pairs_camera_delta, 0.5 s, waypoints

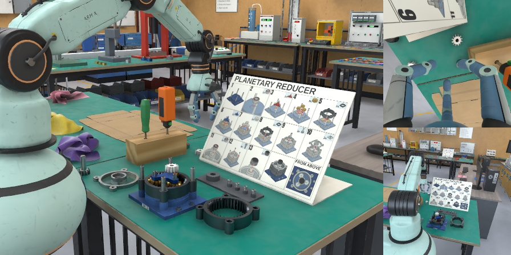R 35 -37 1367, 4 97 24, -99 1 12, 49, tips 0 -32 146, 28 16 146, -29 16 146. Base. Camera 452, 0 -96 -27

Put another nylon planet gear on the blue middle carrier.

position x=-12 y=+85 z=-31 rotation rx=-0.5 ry=-8.4 rz=-2.4 grip=-1 thumb thumb_x=+0 thumb_y=-1 thumb_z=+0 index index_x=-1 index_y=+1 index_z=+0 middle middle_x=+1 middle_y=+0 middle_z=+0
